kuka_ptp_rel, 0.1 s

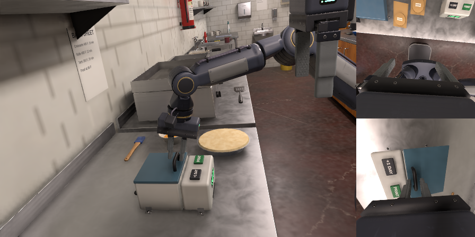R joints -10 50 8 55 -31 70 -68, 654 -123 132, 21 -1 -98, 98 0 21, 23. L joints -49 12 -15 68 -14 111 31, 360 112 394, 0 0 -100, 0 -100 0, 110. Torso joints 528. Camera 471 542 507, 22 -91 -35, -97 -19 -13

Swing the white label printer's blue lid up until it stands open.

R: PTP_REL {A1 0.11, A2 0.01, A3 0.08, A4 -0.03, A5 0.10, A6 -0.11, A7 -0.07}
R: GRIP(7.9)
L: PTP_REL {A1 0.02, A2 0.06, A3 -0.01, A4 -0.10, A5 0.01, A6 0.03, A7 -0.02}
